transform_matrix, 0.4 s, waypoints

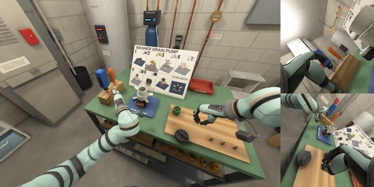R 427 -180 119, -1 -1 -100, 70 71 -1, 3, tips 13 32 104, 20 48 105, 5 47 105. L 520 214 100, 58 49 -65, -52 -39 -76, 81, tips 13 11 103, 20 -89 104, 6 -90 106. Base. Head 10 32. Camera 180 15 479, 72 14 -68, 17 -99 -3
right matrix: -0.710 0.704 -0.005 0.427 0.704 0.710 -0.008 -0.180 -0.002 -0.010 -1.000 0.119; gripper: 0.003; thumb: 0.013 0.032 0.104; index: 0.020 0.048 0.105; middle: 0.005 0.047 0.105
left matrix: 0.626 -0.518 0.582 0.520 -0.779 -0.389 0.491 0.214 -0.028 -0.761 -0.648 0.100; gripper: 0.081; thumb: 0.013 0.011 0.103; index: 0.020 -0.089 0.104; middle: 0.006 -0.090 0.106
base: 0.000 0.000 0.000
head: 0.170 0.560

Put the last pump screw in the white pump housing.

right matrix: -0.687 0.727 0.001 0.466 0.727 0.687 -0.004 -0.042 -0.004 -0.002 -1.000 0.160; gripper: 0.000; thumb: 0.013 0.034 0.103; index: 0.019 0.047 0.104; middle: 0.005 0.045 0.104
left matrix: 0.627 -0.518 0.582 0.521 -0.778 -0.386 0.495 0.213 -0.032 -0.763 -0.645 0.100; index: 0.020 -0.089 0.105; middle: 0.006 -0.090 0.105
base: 0.000 0.000 0.001
